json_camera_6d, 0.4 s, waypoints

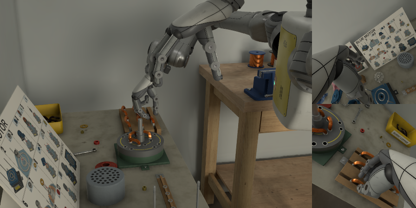R -20 35 1342, 31 87 39, -93 36 -5, 16, tips 16 35 135, 26 66 135, 7 67 136, -11 43 71. L 59 -56 694, 0 94 35, 97 -8 22, 104, tips 9 10 133, 25 -112 135, 6 -113 135, -11 -113 131. Base. Camera 566, 0 -94 -35
{"right": {"position": [-0.020, 0.035, 1.342], "rotation": [0.181, 0.345, -0.921, -0.932, 0.359, -0.049], "gripper": 0.016, "thumb": [0.016, 0.035, 0.135], "index": [0.026, 0.066, 0.135], "middle": [0.007, 0.067, 0.136], "ring": [-0.011, 0.043, 0.071]}, "left": {"position": [0.059, -0.056, 0.694], "rotation": [-0.239, -0.341, 0.909, 0.971, -0.082, 0.224], "gripper": 0.104, "thumb": [0.009, 0.010, 0.133], "index": [0.025, -0.112, 0.135], "middle": [0.006, -0.113, 0.135], "ring": [-0.011, -0.113, 0.131]}, "base": [0.000, 0.000, 0.000]}

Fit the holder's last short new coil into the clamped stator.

{"right": {"position": [-0.021, 0.047, 1.346], "rotation": [0.182, 0.345, -0.921, -0.932, 0.359, -0.050], "gripper": 0.004, "thumb": [0.017, 0.041, 0.135], "index": [0.026, 0.061, 0.135], "middle": [0.007, 0.061, 0.136], "ring": [-0.011, 0.043, 0.072]}, "left": {"position": [0.059, -0.056, 0.694], "rotation": [-0.239, -0.340, 0.909, 0.971, -0.082, 0.224], "gripper": 0.104, "thumb": [0.009, 0.010, 0.133], "index": [0.025, -0.112, 0.135], "middle": [0.006, -0.113, 0.135], "ring": [-0.011, -0.113, 0.131]}, "base": [0.000, 0.000, 0.000]}
